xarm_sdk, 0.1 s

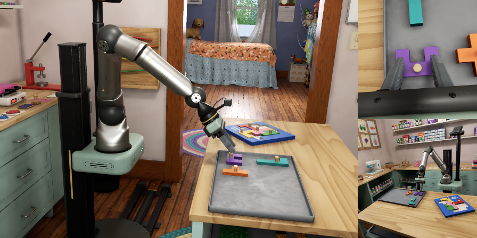R 557 -193 60, 62 0 -78, 0 -100 0, 40. Base. Camera 564 -1468 524, -15 95 -28, 99 16 3
arm.set_servo_cartesian([557.0, -193.3, 60.1, 179.8, -38.5, 0.1])
arm.set_gripper_position(311)
base.move(0.0, 0.0, 0.0)

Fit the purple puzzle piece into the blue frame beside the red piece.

arm.set_servo_cartesian([557.0, -193.3, 45.1, 179.8, -38.5, 0.1])
base.move(0.0, 0.2, 0.0)
